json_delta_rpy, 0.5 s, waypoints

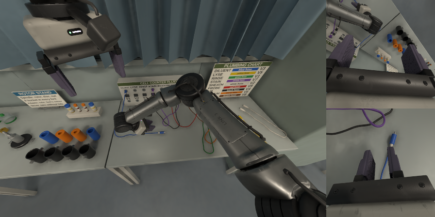R 529 -220 81, -16 -71 -68, -97 23 -2, 27. L 471 -76 477, 0 0 -100, 0 100 0, 94. Base. Camera 220 -51 605, 51 -44 -74, -65 -76 0

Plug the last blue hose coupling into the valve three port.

{"right": {"position": {"x": -23.6, "y": -1.2, "z": -11.0}, "rotation": {"roll": 1.2, "pitch": 0.8, "yaw": -7.2}}}
